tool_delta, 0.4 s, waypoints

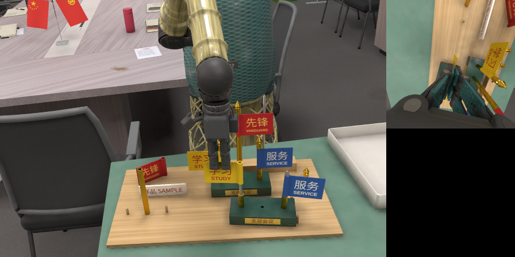R 20 579 869, 0 100 1, 14 -1 99, 1. Base. Camera 765, -4 48 88, 100 8 0

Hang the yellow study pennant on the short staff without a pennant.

R500500537500500500499 B500500500
